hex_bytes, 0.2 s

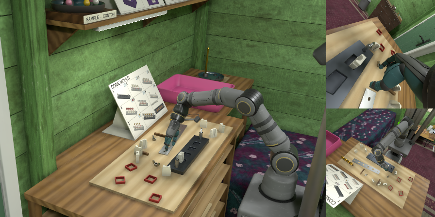R 72 775 1400, -7 99 9, -53 4 -85, 28, tips 12 11 104, 12 68 105, 5 36 61. Base. Camera 854, 2 39 92, 100 -5 0

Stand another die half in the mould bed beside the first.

58E7FE86883A6DC93BA4080080080080080080080080D812800800800
